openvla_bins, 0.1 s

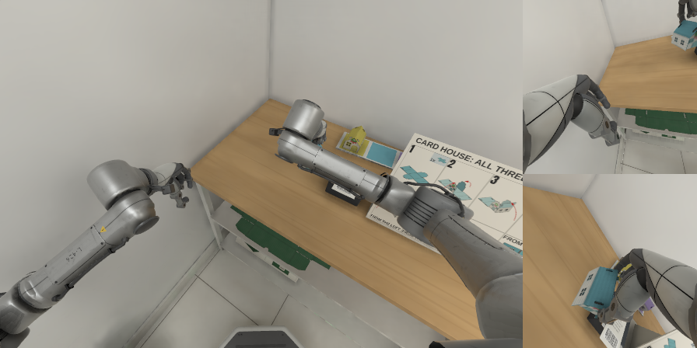R 167 -73 769, 24 66 71, 31 -74 59, 47, tips 12 8 133, 17 93 132, 7 48 70, -11 45 63. L -205 56 674, 26 61 75, -4 78 -62, 17, tips 16 -28 123, 17 -74 123, 7 -47 80, -11 -43 72. Base. Head -1 51. Camera 1518, 0 -62 -78

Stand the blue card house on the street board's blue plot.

147 120 128 128 134 135 78 128 128 128 128 128 128 128 128 128 128 128 128 128 128 128 128 128 128 42 128 128 128 128 128 128 128 128 128 128 128 128 128 128 128 128 128
